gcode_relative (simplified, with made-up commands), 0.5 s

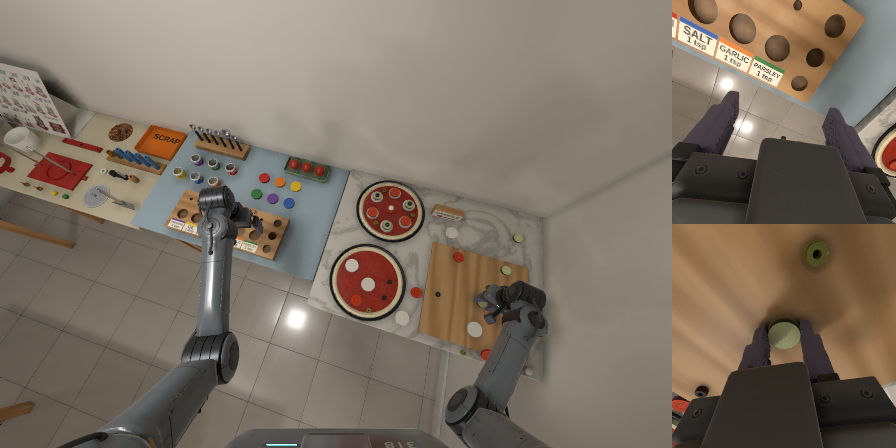R 287 -518 867, 0 0 -100, -64 -77 0, 36. L 510 303 1007, 0 0 -100, 0 -100 0, 94. Base. Head 0 68. Camera 217 0 1782, 37 0 -93, 0 -100 0

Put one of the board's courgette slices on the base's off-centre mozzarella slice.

T1 G91 G1 X5.3 Y16.2 Z18.3 A0.0 B0.0 C0.0 S34.2
